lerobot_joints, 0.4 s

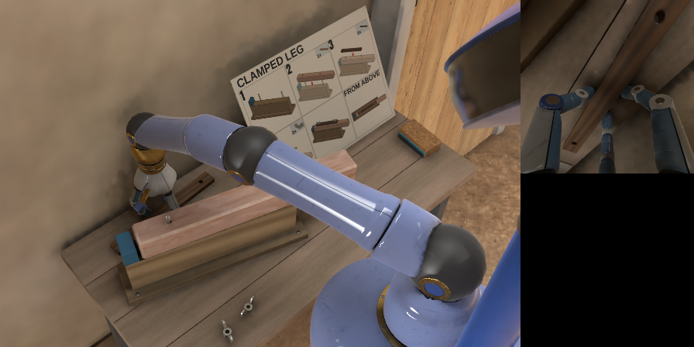R joints -16 77 -17 47 20 59 -1, 678 102 15, 0 0 -100, 100 4 0, 46, tips 0 -30 147, 27 16 147, -27 16 147. Torso joints 583. Base. Camera -108 540 1153, 47 -45 -76, -70 -71 -1
{"j1.pos": -15.8, "j2.pos": 76.7, "j3.pos": -16.9, "j4.pos": 47.0, "j5.pos": 19.7, "j6.pos": 58.7, "j7.pos": -1.0, "grip.pos": 32, "thumb_x.pos": 0.0, "thumb_y.pos": -30.0, "thumb_z.pos": 147.2, "index_x.pos": 26.6, "index_y.pos": 15.8, "index_z.pos": 147.2, "middle_x.pos": -27.1, "middle_y.pos": 16.1, "middle_z.pos": 146.9, "t1.pos": 583.4, "forward.pos": 0.0, "left.pos": 0.0, "turn_left.pos": 0.0}

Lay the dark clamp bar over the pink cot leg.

{"j1.pos": -15.8, "j2.pos": 76.7, "j3.pos": -16.9, "j4.pos": 47.0, "j5.pos": 19.7, "j6.pos": 58.7, "j7.pos": -1.0, "grip.pos": 10, "thumb_x.pos": 0.0, "thumb_y.pos": -16.3, "thumb_z.pos": 142.3, "index_x.pos": 11.3, "index_y.pos": 5.8, "index_z.pos": 140.5, "middle_x.pos": -12.2, "middle_y.pos": 6.3, "middle_z.pos": 140.8, "t1.pos": 583.4, "forward.pos": 0.0, "left.pos": 0.0, "turn_left.pos": 0.0}
